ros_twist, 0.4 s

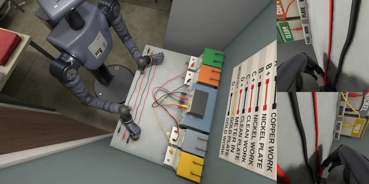R 535 -381 11, 15 -81 -57, 98 18 0, 5, tips 15 33 124, 15 62 125, 6 44 74, -10 40 66, -21 39 60. L 415 277 11, -15 81 -57, -98 -19 0, 6, tips 14 -33 124, 15 -64 125, 6 -44 74, -10 -40 66, -21 -39 59. Base. Camera 573 -275 975, -17 20 -97, 88 48 -5

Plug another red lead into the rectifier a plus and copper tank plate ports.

right_twist: {linear: {x: 0.001, y: -0.001, z: -0.001}, angular: {x: 0.00, y: 0.00, z: 0.00}}
right_gripper: {position: 0.000}
right_thumb: {thumb_x: 0.002, thumb_y: 0.000, thumb_z: 0.001}
right_index: {index_x: -0.002, index_y: -0.005, index_z: 0.002}
right_middle: {middle_x: 0.000, middle_y: 0.000, middle_z: 0.000}
right_ring: {ring_x: 0.000, ring_y: 0.000, ring_z: 0.000}
right_little: {little_x: 0.000, little_y: 0.000, little_z: 0.000}
left_twist: {linear: {x: 0.000, y: 0.000, z: 0.000}, angular: {x: 0.00, y: 0.00, z: 0.00}}
left_gripper: {position: 0.000}
left_thumb: {thumb_x: 0.001, thumb_y: -0.007, thumb_z: 0.000}
left_index: {index_x: 0.000, index_y: 0.012, index_z: 0.002}
left_middle: {middle_x: 0.000, middle_y: 0.000, middle_z: 0.000}
left_ring: {ring_x: 0.000, ring_y: 0.000, ring_z: 0.000}
left_little: {little_x: 0.000, little_y: 0.000, little_z: 0.000}
cmd_vel: {linear: {x: 0.000, y: 0.000}, angular: {z: 0.000}}
